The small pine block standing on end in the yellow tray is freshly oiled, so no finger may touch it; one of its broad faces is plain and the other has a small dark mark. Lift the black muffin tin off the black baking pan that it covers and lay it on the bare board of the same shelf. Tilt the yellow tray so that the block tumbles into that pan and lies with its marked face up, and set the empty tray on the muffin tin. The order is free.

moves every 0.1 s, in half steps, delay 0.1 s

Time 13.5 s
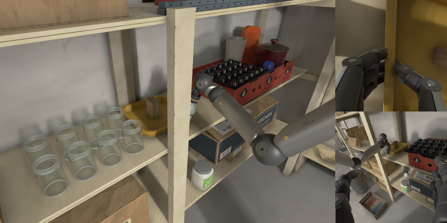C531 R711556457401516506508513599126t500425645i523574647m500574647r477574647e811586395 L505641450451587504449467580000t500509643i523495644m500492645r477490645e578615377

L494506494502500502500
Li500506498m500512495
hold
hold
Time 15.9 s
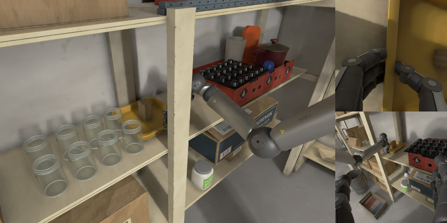C531 R711556457401516506508513599126t500425645i523574647m500574647r477574647e811586395 L499641447450587498440467573003t500511644i523494645m500491645r477488646e575611381

Lt500501499i500497500m500497500r500498500
Lt500501499i500498500r500498500
Lm500499500r500497500
hold
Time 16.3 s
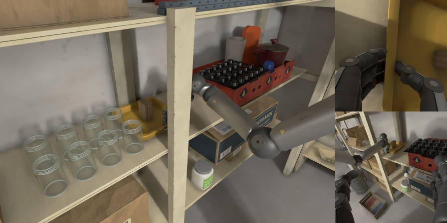C531 R711556457401516506508513599126t500425645i523574647m500574647r477574647e811586395 L498641447450587498440467573006t500512643i523491645m500488645r477487645e576611381

Lt500504500i500496500m500497500r500494500
L502496498t500509501i500490501m500492500r500489501
L502492496t500510502i500489502m500491501r500486502
L504486496500502500500i500491502m500493501r500487502
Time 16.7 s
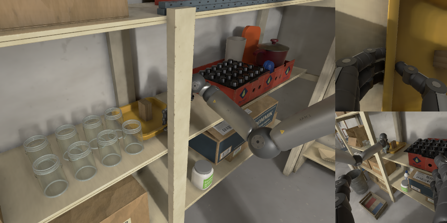C531 R711556457401516506508513599126t500425645i523574647m500574647r477574647e811586395 L498641447450587499440467573016t500517643i523485645m500484645r477481645e575611381

L506476494500506500500i500495501r500490502
L512460494500512502500t500504501i500496500m500497501r500493501
L518450493498516502500t500505500i500495500m500496500r500499500
L520448493494520504500t500508500i500493500m500493500r500499500
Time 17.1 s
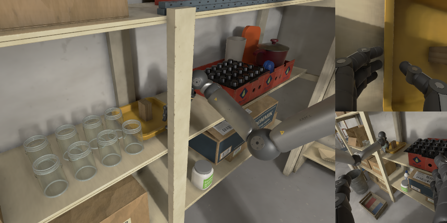C531 R711556457401516506508513599126t500425645i523574647m500574647r477574647e811586395 L500635447450586501445467576027t500523645i523478646m500478647r477470647e574611378

L520456497488522508500t500509500i500492500m500491500r500497500
L518472503484524509500r500498500
L516484507480524513500m500496500r500499500
L516488509475524515500r500501500
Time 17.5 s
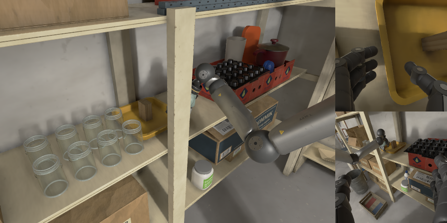C531 R711556457401516506508513599126t500425645i523574647m500574647r477574647e811586395 L504627447445584502460472587044t500531645i523470647m500470646r477468647e570608373

L516488507475524515500i500499500
L516488507477524515500
L516488507477524515500
L516490507475524515500
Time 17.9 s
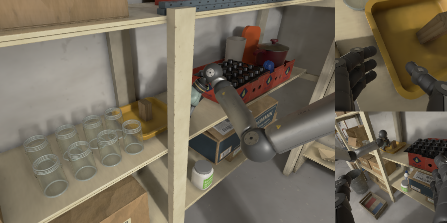C531 R711556457401516506508513599126t500425645i523574647m500574647r477574647e811586395 L507625449435576498480486597046t500532645i523469647m500469646r477469647e565604369

L516490507475524515500
L514490506477524515500
L516490507477524515500
L516490507477524515500
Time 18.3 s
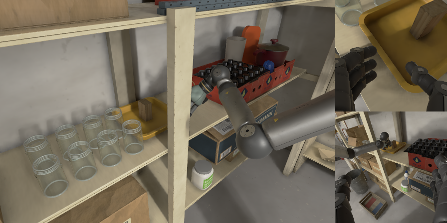C531 R711556457401516506508513599126t500425645i523574647m500574647r477574647e811586395 L510624451426568497498503600046t500532645i523469647m500469646r477469647e560598367

L516490507477524515500
L516490507477524515500
L516490507475524515500
L514490504475524515500
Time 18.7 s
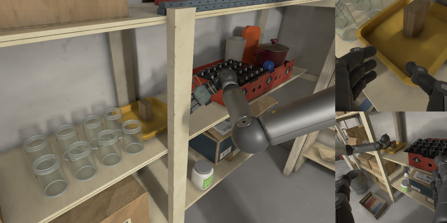C531 R711556457401516506508513599126t500425645i523574647m500574647r477574647e811586395 L513622453419558500515521596046t500532645i523469647m500469646r477469647e556591365

L514490504477524515500
L516490507477524515500
L516490507477524515500
L516490505475524515500
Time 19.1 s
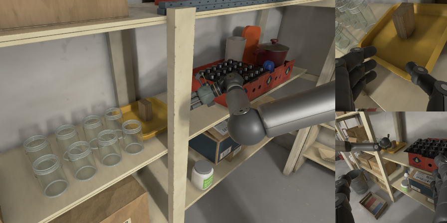C531 R711556457401516506508513599126t500425645i523574647m500574647r477574647e811586395 L515620455413549506528541587046t500532645i523469647m500469646r477469647e552584364

L516488505475524515500
L514488504475524515500
L514490504477524515500
L516490505477524515500
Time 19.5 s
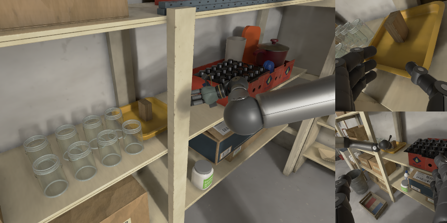C531 R711556457401516506508513599126t500425645i523574647m500574647r477574647e811586395 L518618456409540514537559571046t500532645i523469647m500469646r477469647e548576365

L516490505475526517500
L514490504475524515500
L512490502482518511500
L506494500492510506500
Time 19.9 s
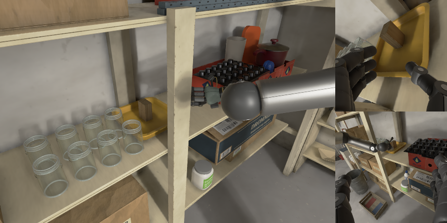C531 R711556457401516506508513599126t500425645i523574647m500574647r477574647e811586395 L521616458409533523540575552046t500532645i523469647m500469646r477469647e545566366

hold
hold
hold
L506492500490508506500
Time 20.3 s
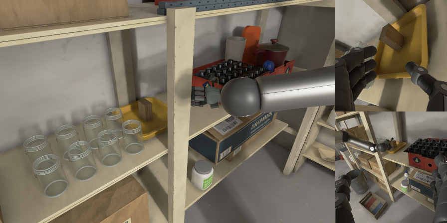C531 R711556457401516506508513599126t500425645i523574647m500574647r477574647e811586395 L521616458409532526541577550046t500532645i523469647m500469646r477469647e545564366

L510488502482520513500
L512488502477524517500
L514490502475524517500
L516488503475524515500
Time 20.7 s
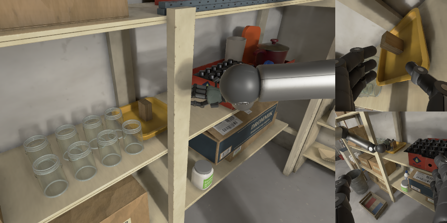C531 R711556457401516506508513599126t500425645i523574647m500574647r477574647e811586395 L523615460410527534539586532046t500532645i523469647m500469646r477469647e544556369

L514488504477524515500
L514488502477524515500
L514488502477524515500
L512488502475524517500
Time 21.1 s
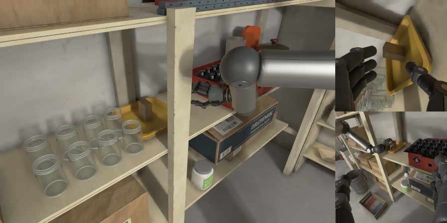C531 R711556457401516506508513599126t500425645i523574647m500574647r477574647e811586395 L526613462415525545533594509046t500532645i523469647m500469646r477469647e544548374

L510486502477522517500e500508496
L512490502480520513500e497544472
L512494502482518511500e494576446
L508490502484518511500
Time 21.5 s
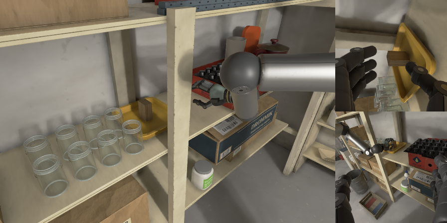C531 R711556457401516506508513599126t500425645i523574647m500574647r477574647e811586395 L529611463420525555523597489046t500532645i523469647m500469646r477469647e544550372

L506488498481520515500
L506484498479522517500
L512486504481526515500
L516490509486528512500e523548423
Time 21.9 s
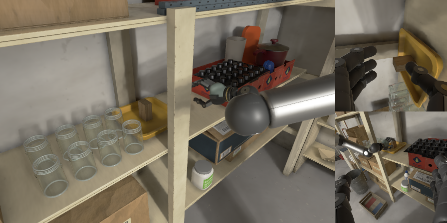C531 R711556457401516506508513599126t500425645i523574647m500574647r477574647e811586395 L531609465427526563510596472046t500532645i523469647m500469646r477469647e546568354

L522492511494532506500e531554425
L526496513502534500500e536554429
L528498513506536496500e538550439
L529500515508536494500e536546453
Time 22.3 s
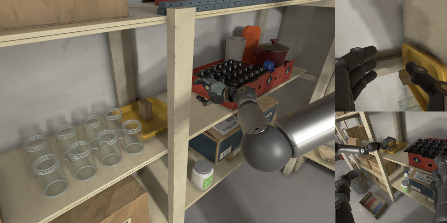C531 R711556457401516506508513599126t500425645i523574647m500574647r477574647e811586395 L535609468442526577500595468046t500532645i523469647m500469646r477469647e552579338

L531502517510538494500e523524467
L531500519510538494500e515514478
L529500517508536492500e512514486
L529500517508536492500e504504496
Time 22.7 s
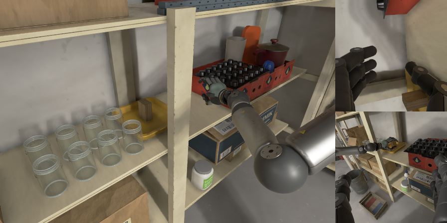C531 R711556457401516506508513599126t500425645i523574647m500574647r477574647e811586395 L542609472467522592496597475046t500532645i523469647m500469646r477469647e558586330

L529500519508538494500
L529500519510538494500
L529498519510536494500
L529500519508536494500
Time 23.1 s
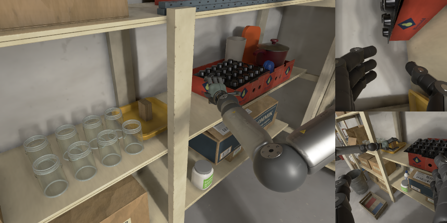C531 R711556457401516506508513599126t500425645i523574647m500574647r477574647e811586395 L549609477494517598495598483046t500532645i523469647m500469646r477469647e557585330

L529498519508536494500
L529500519508536494500
L529500521510536494500
L527500519508534494500
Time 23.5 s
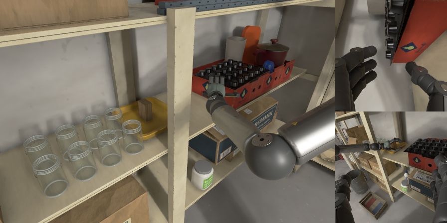C531 R711556457401516506508513599126t500425645i523574647m500574647r477574647e811586395 L556610482521510597496599490046t500532645i523469647m500469646r477469647e554583336

L522498513506526496500
L516496507504516498500
L508498500502508500500
hold
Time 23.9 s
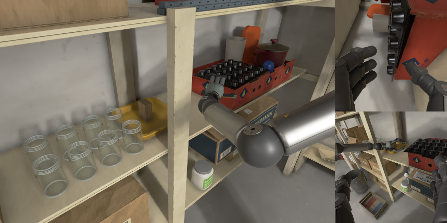C531 R711556457401516506508513599126t500425645i523574647m500574647r477574647e811586395 L560610485537506593498600495046t500532645i523469647m500469646r477469647e552583344

hold
hold
hold
hold
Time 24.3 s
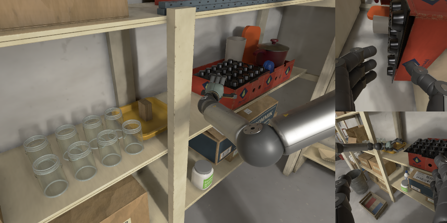C531 R711556457401516506508513599126t500425645i523574647m500574647r477574647e811586395 L560610485537506593498600495046t500532645i523469647m500469646r477469647e552583344

hold
L504498498
hold
hold
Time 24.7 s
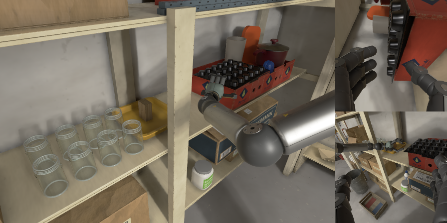C531 R711556457401516506508513599126t500425645i523574647m500574647r477574647e811586395 L560610485537506593498600495046t500532645i523469647m500469646r477469647e552583344

hold
L508502502502498498500t500499500i500501500m500501500r500501500
L514506506504498498500t500495500i500502500m500502500r500503500e504510510
L521510517506498498500t500499500i500500501m500500501r500501500e505518518
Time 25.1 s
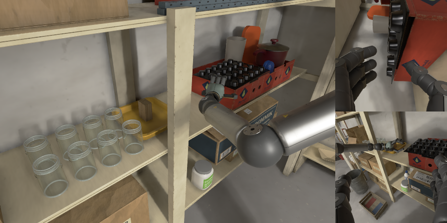C531 R711556457401516506508513599126t500425645i523574647m500574647r477574647e811586395 L561611485537504593499600496045t500532645i523469647m500469646r477469647e552583345

L527510527506496498500t500495499i500503499m500503499r500503499e509526526
L527508535506498498500t500501500i500501500m500501500r500501500e509526534
L523502539t500501500
L521500541r500499500
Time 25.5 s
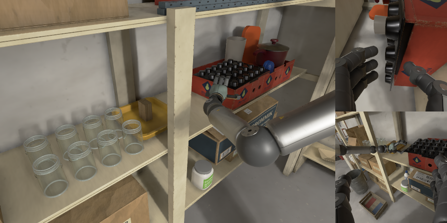C531 R711556457401516506508513599126t500425645i523574647m500574647r477574647e811586395 L566613492535500593500600500041t500529644i523471646m500471646r477472647e554588350

L517498537500498500500
L513496526
L510498514
L506496504
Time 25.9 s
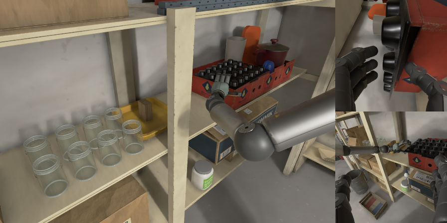C531 R711556457401516506508513599126t500425645i523574647m500574647r477574647e811586395 L569613500535500594500600500042t500530645i523471647m500471647r477471646e555591357

hold
hold
L502498498t500499500i500502500m500502500r500501500
Lt500496500i500505500m500505500r500505500
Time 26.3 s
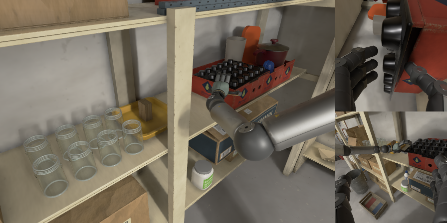C531 R711556457401516506508513599126t500425645i523574647m500574647r477574647e811586395 L569613500535500594500600500042t500530645i523471647m500471647r477471646e555591358

Li500505500m500505500
Lt500496500i500505500m500505500r500505500
Lt500496500i500505500m500505500r500505500
Lt500496500i500505500m500505500r500505500
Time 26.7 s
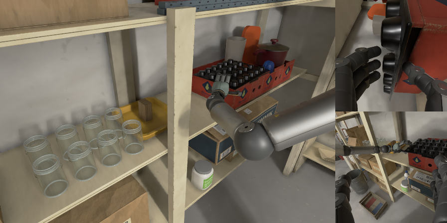C531 R711556457401516506508513599126t500425645i523574647m500574647r477574647e811586395 L569613500535500594500600500033t500527644i523477647m500476647r477476646e555591358

Lt500496500i500505500m500505500r500505500
Lt500496500i500501500m500505500r500505500
Lt500496501m500500499r500501500
Lt500496501i500499500m500499500r500499500
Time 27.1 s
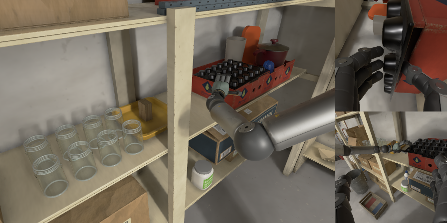C531 R711556457401516506508513599126t500425645i523574647m500574647r477574647e811586395 L569613500535500594500600500025t500522644i523479647m500480647r477480647e555591358

Lt500496501
Lt500495500
Lt500494500
Lt500498499i500502499m500502499r500502499
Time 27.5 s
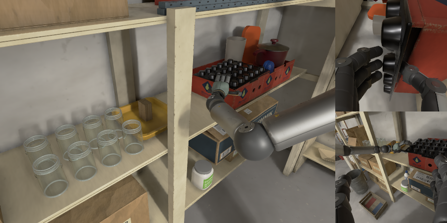C531 R711556457401516506508513599126t500425645i523574647m500574647r477574647e811586395 L569613500535500594500600500022t500518646i523478647m500478647r477479647e555591358

Lt500488495i500508498m500508498r500508498
Lt500478488i500514495m500514495r500514495
Lt500471484i500518494m500518494r500517494
hold
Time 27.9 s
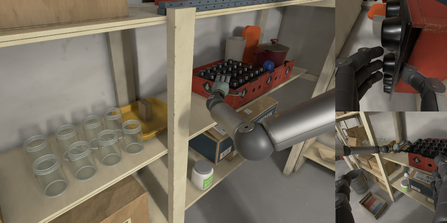C531 R711556457401516506508513599126t500425645i523574647m500574647r477574647e811586395 L569613500535500594500600500019t500516645i523480646m500480646r477480646e555591358

hold
L498496492
L497496484
L493496474
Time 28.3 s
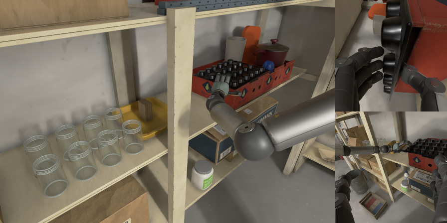C531 R711556457401516506508513599126t500425645i523574647m500574647r477574647e811586395 L569613500535500594500600500018t500516645i523480646m500480646r477480646e555591358

L489496466
L487496462500498500500
L487496462
L491496472
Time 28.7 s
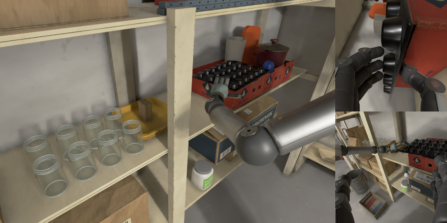C531 R711556457401516506508513599126t500425645i523574647m500574647r477574647e811586395 L566613493534500594500600500018t500516645i523480646m500480646r477481646e555590352

L497496482t500478489i500512496m500512496r500512496
L500496490t500492497i500504499m500504499r500504499
Lt500501500i500499500m500499500r500499500
hold
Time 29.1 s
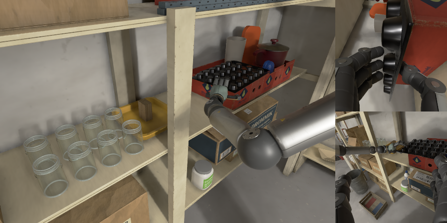C531 R711556457401516506508513599126t500425645i523574647m500574647r477574647e811586395 L565613490534500594500600500020t500517645i523480647m500480647r477480646e555589348

Li500499500m500499500r500499500
Lt500500499i500499500m500499500r500499500
Lt500502500i500497500m500497500r500497500
Lt500509500i500494500m500494500r500494500
